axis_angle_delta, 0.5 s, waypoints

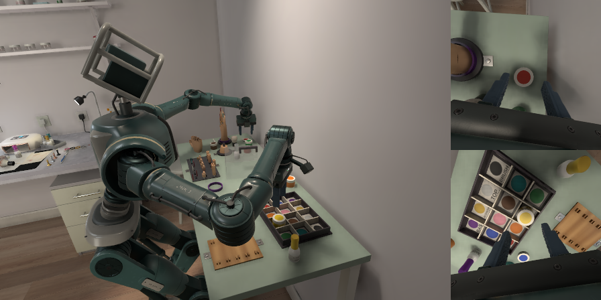R 453 -260 120, -1 0 -100, -69 -72 0, 54. L 602 499 58, 7 34 -94, 98 -20 0, 57. Base. Camera 151 -868 596, 20 89 -41, 96 -26 -7

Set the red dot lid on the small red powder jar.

right position: 0.0 0.0 0.0
left position: -0.1 0.4 -4.2; rotation: -0.23 -0.96 0.16 0.3
base: 0.0 0.0 0.0
